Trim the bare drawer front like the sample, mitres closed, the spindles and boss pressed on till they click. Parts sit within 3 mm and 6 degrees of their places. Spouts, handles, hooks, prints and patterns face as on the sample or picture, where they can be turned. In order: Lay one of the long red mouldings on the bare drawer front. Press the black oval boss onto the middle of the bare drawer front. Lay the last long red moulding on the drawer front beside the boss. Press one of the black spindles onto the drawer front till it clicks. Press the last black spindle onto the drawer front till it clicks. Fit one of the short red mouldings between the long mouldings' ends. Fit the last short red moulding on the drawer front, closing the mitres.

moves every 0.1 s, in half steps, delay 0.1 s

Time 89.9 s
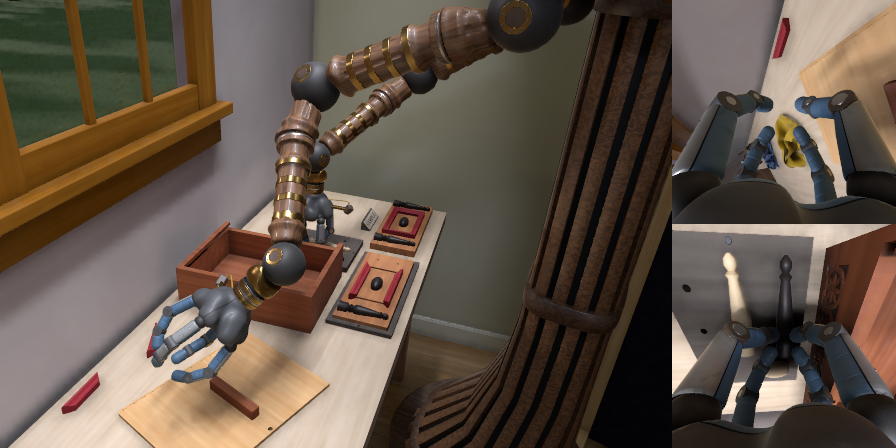C528 R491713605497600494412495454027t500480677i522501677m503526678r475498678e569594662 L430687450426562475523559578050t500535679i535500678m500466679r466500679e495579549

Ri494499497m497491496r508502496
hold
hold
R503502501t500501499i499500499m498496498r504502498
R503504501t500499500i502500501m500501500r500501500
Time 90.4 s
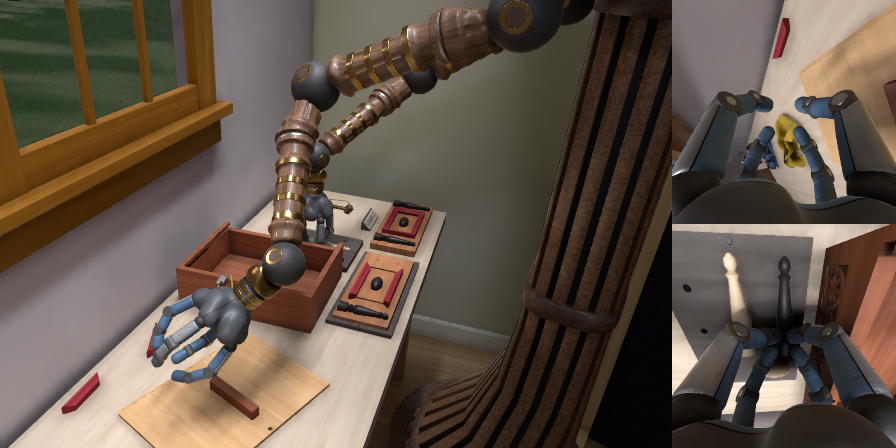C528 R491713605498600494412495454025t500481677i519501676m503526678r476497677e569594662 L430687450426562475523559578050t500535679i535500678m500466679r466500679e495579549

R503502501500500500500i503500501r499501500
Rt500498500i504500501m500503500r497501500
R503502501502500499500t500497500i504500500m500503500r496501500
R502500499503500498500t500496501i504500501m500504501r496500501
R502498499504500500500t500487502i512499502m498511501r491501501
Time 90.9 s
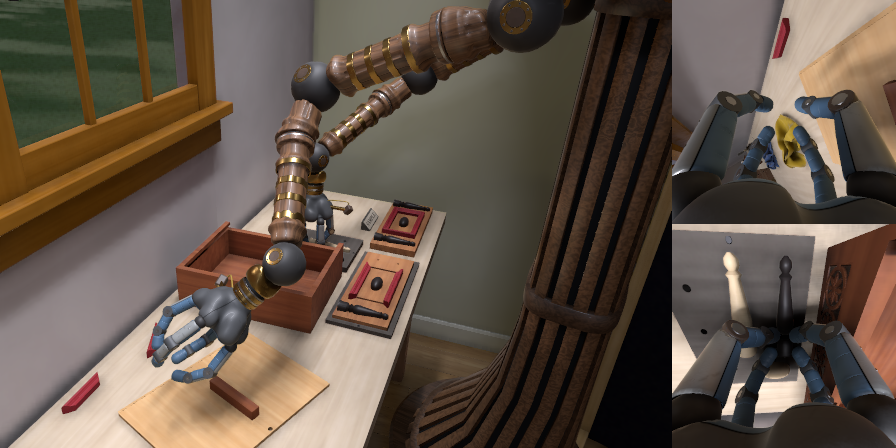C528 R491713605499600495412496454031t500477677i524502676m504528678r472498678e569594661 L430687450426562475523559578050t500535679i535500678m500466679r466500679e495579549

R503498498504500500500t500486502i512499502m497513501r491502501
R502498496506500499500t500490501m497513501
R501498497506502499500m498510501r498501501
R501498497i504499501
R501498497503500498500
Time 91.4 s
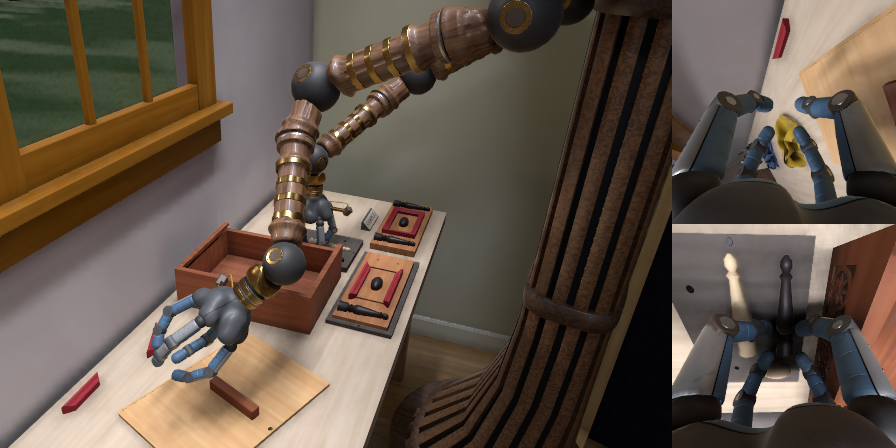C528 R491714605499600499411499455059t500464679i536500678m499542679r464500679e567594659 L430687450426562475523559578050t500535679i535500678m500466679r466500679e495579549

Ri503500501
Rm500501500
Rm501500500
Ri500501501m501499500
Rm501498500
Rm502497500
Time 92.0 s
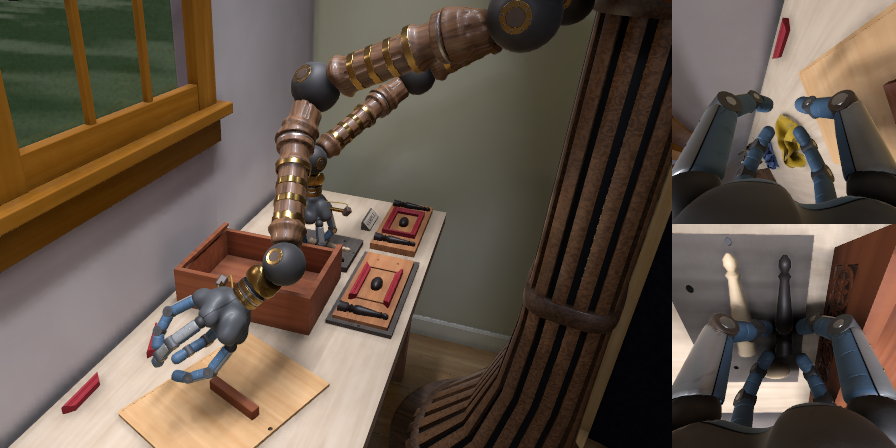C528 R491714605500600499411500455059t500464679i538500680m499542679r464500679e566594658 L430687450426562475523559578050t500535679i535500678m500466679r466500679e495579549

Rt500502500i496500499r503500500
R503500501t500504500i493500499m501495500r506500500
R503502501503502501500t500504500i493500499m500495500
R503504501t500504500i494500500m500495500r506500500
R503504501t500504500i495500500m500495500r506500500
